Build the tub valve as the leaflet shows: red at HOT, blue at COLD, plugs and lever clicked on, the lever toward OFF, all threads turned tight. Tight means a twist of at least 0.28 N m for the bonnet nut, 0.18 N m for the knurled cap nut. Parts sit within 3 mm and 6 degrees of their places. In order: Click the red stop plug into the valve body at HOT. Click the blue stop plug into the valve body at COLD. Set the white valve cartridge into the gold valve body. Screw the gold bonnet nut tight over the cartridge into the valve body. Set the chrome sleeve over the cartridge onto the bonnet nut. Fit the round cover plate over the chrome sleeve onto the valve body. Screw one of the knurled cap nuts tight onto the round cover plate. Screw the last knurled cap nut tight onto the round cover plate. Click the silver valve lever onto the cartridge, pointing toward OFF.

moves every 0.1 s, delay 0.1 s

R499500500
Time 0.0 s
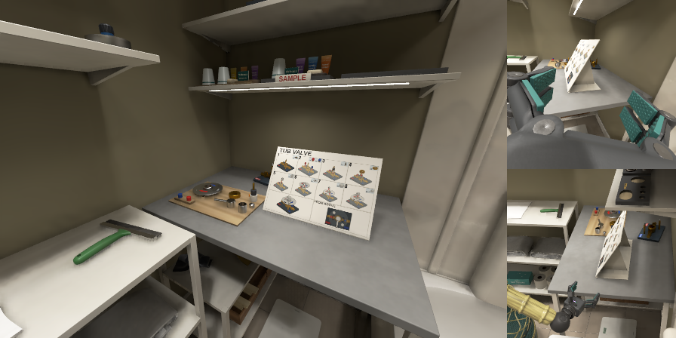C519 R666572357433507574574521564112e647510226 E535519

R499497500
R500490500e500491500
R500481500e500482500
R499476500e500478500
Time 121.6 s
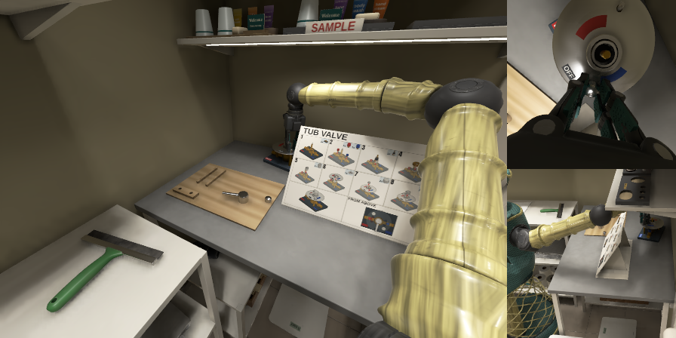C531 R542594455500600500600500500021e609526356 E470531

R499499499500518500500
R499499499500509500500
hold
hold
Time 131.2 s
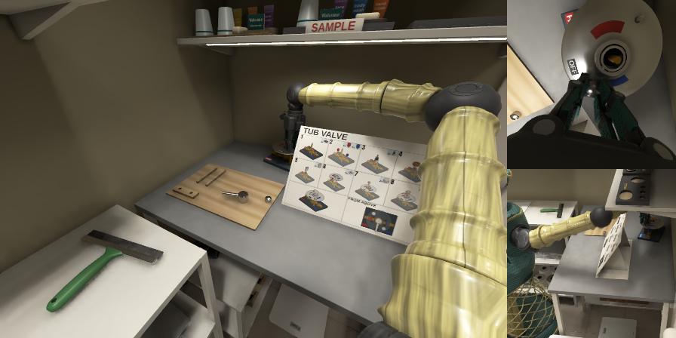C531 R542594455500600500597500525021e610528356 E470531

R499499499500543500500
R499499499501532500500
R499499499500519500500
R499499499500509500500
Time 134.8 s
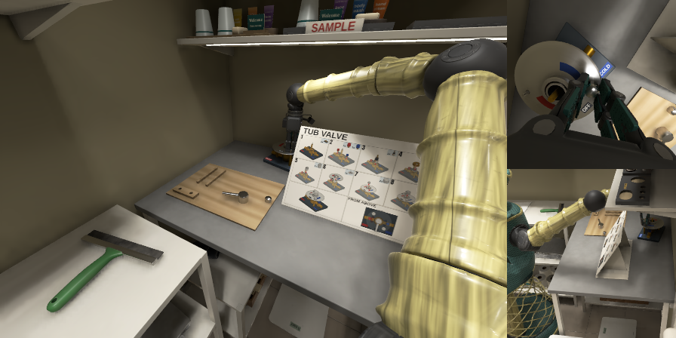C531 R542594455501600501468501405021e598510352 E470531

R499499499500500500510
R500499499500500500507
hold
hold
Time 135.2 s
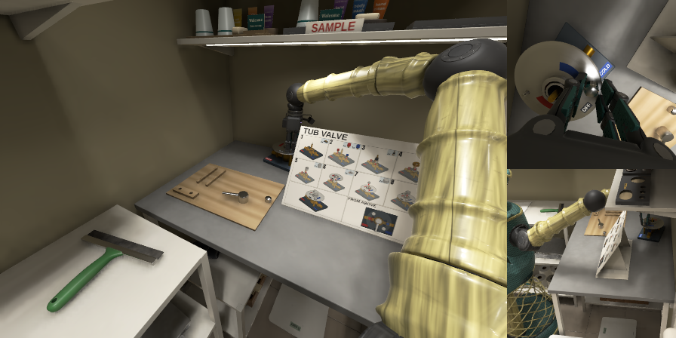C531 R542594455500600501468501405028e598510352 E470531

R499499500
R499497500500497500500
R499496499500491500500
R500497499500476500500
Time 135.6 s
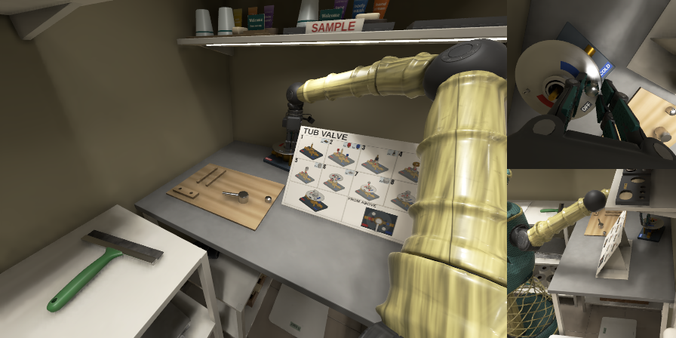C531 R542594455500600501472501404028e598510352 E470531

R500499499500461500500
R500500500500453500500
R499500500500452500500
R499499499500453500500
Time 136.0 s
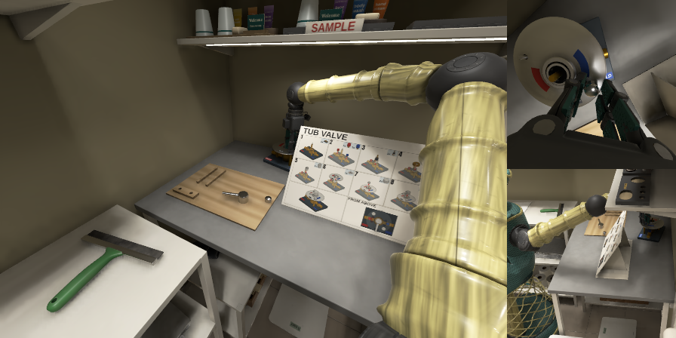C531 R542593455500600501530501405028e603515353 E470531

R499499499500453500500
R500499499500452500500
R500500500500452500500
R499500500500452499500
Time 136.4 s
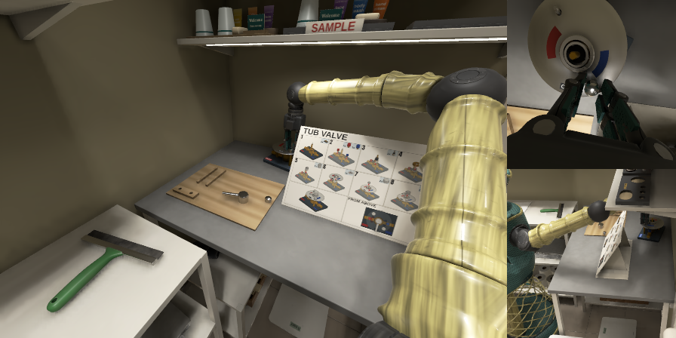C531 R542593455500600501586500449028e607521354 E470531

R499500499500453499500
R499500499500453500500
R500501499500454500500
R500502500499466500500
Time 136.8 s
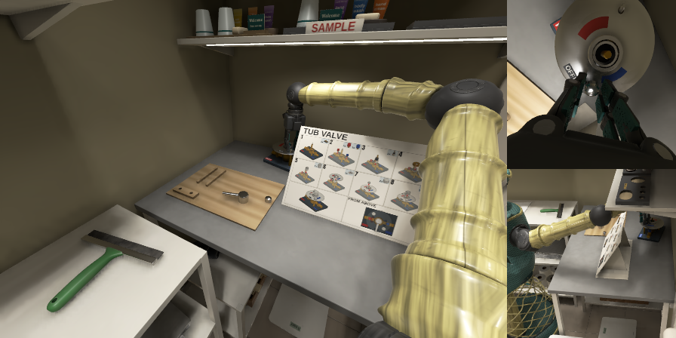C531 R542594455500600501598499519028e610526356 E470531

R499500500500481500500
R499499499500492500500
R499499498500497500500
hold
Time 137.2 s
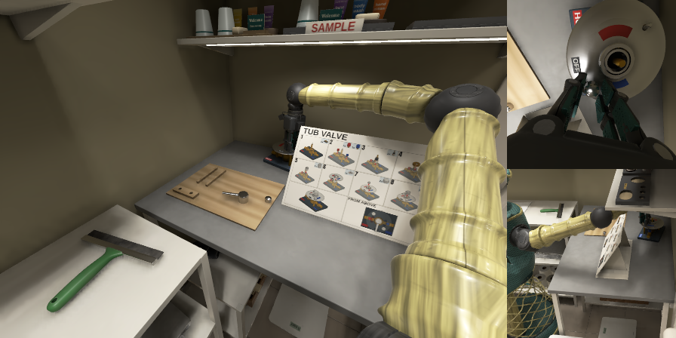C531 R542594455500600501590500544028e611529356 E470531

R500500500500500500489
R500499500
hold
hold
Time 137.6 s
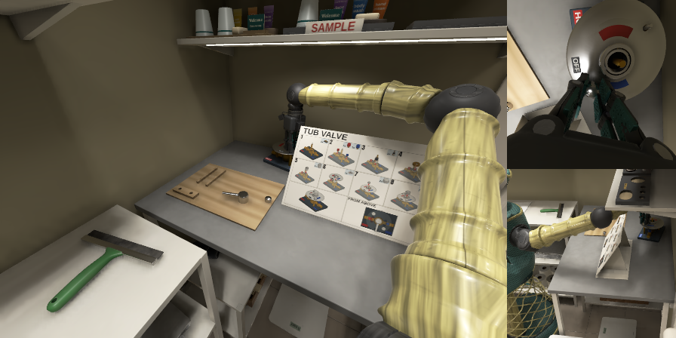C531 R542594455500600501589500545021e611529356 E470531

R499499499500504500500
R499499499500520500500
R499499499500537500500
R499499499500544500500
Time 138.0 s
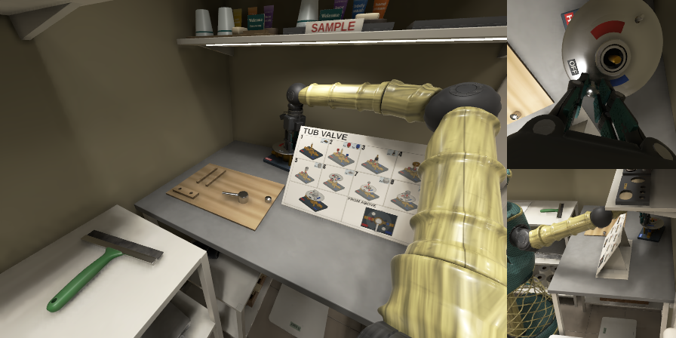C531 R542594455500600501597500525021e610528356 E470531

R499499499500543500500
R499499499500532500500
R499499499500519500500
R499499499500508500500
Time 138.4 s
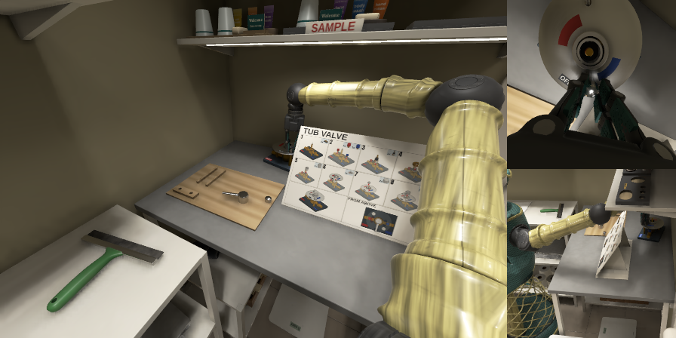C531 R542594455500600500595500470021e609524355 E470531

hold
hold
R499499499500500500510
R499499499500500500508
hold
